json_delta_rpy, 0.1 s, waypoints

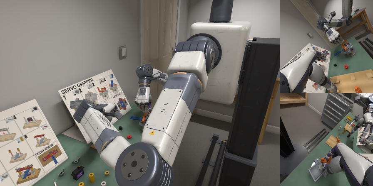R 332 8 116, -17 -15 -97, -19 97 -12, 0, tips 15 36 124, 16 57 126, 6 45 63, -10 43 56, -22 42 51. L 402 220 160, 13 -38 -91, -29 87 -40, 96, tips 15 12 123, 21 -106 124, 4 -106 125, -13 -107 122, -28 -104 102. Base. Camera -71 757 596, 48 -78 -39, -86 -52 -1

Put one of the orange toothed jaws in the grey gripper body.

{"right": {"position": {"x": 1.8, "y": -22.3, "z": 0.0}, "rotation": {"roll": -0.4, "pitch": 11.1, "yaw": -11.6}, "thumb": {"thumb_x": 1.8, "thumb_y": 13.4, "thumb_z": -4.8}, "index": {"index_x": 2.6, "index_y": -13.5, "index_z": -4.8}, "middle": {"middle_x": 0.0, "middle_y": 0.0, "middle_z": -0.1}, "ring": {"ring_x": -0.1, "ring_y": 0.2, "ring_z": -0.2}, "little": {"little_x": 0.7, "little_y": -0.9, "little_z": -0.3}}, "left": {"position": {"x": -0.3, "y": 0.1, "z": 0.7}}, "base": {"forward": 0.1, "left": -0.2, "turn_left": 0.0}}
